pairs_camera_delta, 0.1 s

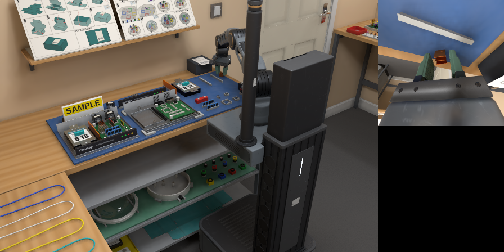R 194 -322 2263, 3 85 52, -88 -23 41, 36. Base. Camera 1810, -2 -85 -52

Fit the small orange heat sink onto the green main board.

position x=+0 y=+3 z=+2 | base forward=+0 left=+0 turn_left=+0.0
